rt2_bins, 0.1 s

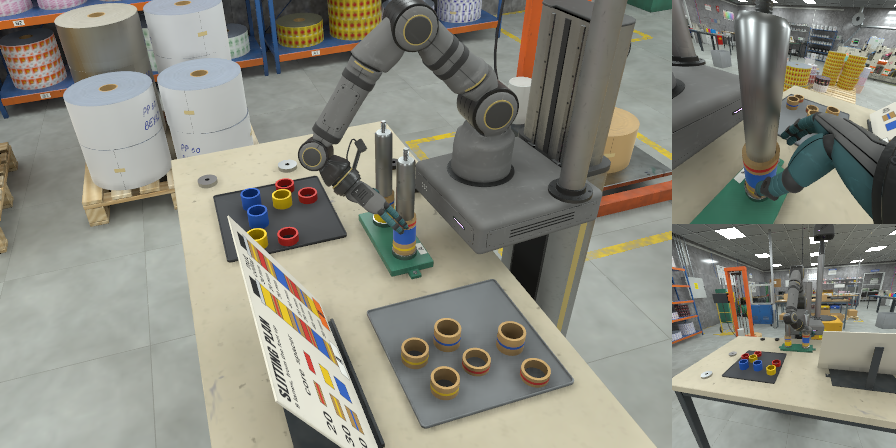R 299 49 903, -60 -6 -80, -9 100 0, 64, tips 13 1 105, 17 78 105, 4 77 105. Base. Camera 740 984 1646, -25 -77 -59, -93 35 -5

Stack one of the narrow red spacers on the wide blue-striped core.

0 133 120 128 128 129 113 51 128 128 128 128 128 128 128 128 128 128 128 128
